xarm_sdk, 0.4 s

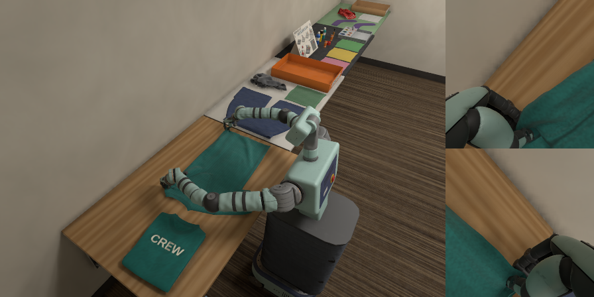R 722 -324 28, 0 -1 -100, 100 -1 0, 0, tips 15 38 102, 19 49 105, 7 47 105. L 728 309 28, 0 0 -100, -100 1 0, 0, tips 14 -36 102, 17 -49 105, 5 -47 104. Base. Camera -112 1005 1302, 40 -61 -68, -84 -55 0
right.set_servo_cartesian([722.3, -323.7, 28.3, -179.7, 0.3, 89.7])
right.set_gripper_position(0)
right.move_thumb(15.1, 37.9, 101.7)
right.move_index(18.8, 48.5, 105.4)
right.move_middle(6.6, 47.0, 104.6)
left.set_servo_cartesian([728.0, 309.1, 28.3, -179.8, 0.0, -90.5])
left.set_gripper_position(0)
left.move_thumb(14.4, -36.3, 102.1)
left.move_index(17.3, -49.2, 105.1)
left.move_middle(4.7, -46.8, 104.2)
base.move(0.0, 0.0, 0.0)

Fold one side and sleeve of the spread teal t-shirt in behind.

right.set_servo_cartesian([725.3, -321.6, 26.4, -179.7, 0.3, 89.7])
right.set_gripper_position(193)
right.move_thumb(12.2, 20.8, 104.6)
right.move_index(17.5, 56.5, 105.3)
right.move_middle(3.2, 57.1, 105.3)
left.set_servo_cartesian([730.8, 307.7, 26.2, -179.8, 0.0, -90.5])
left.set_gripper_position(200)
left.move_thumb(12.5, -20.8, 104.2)
left.move_index(17.9, -57.2, 105.1)
left.move_middle(3.6, -57.2, 105.4)
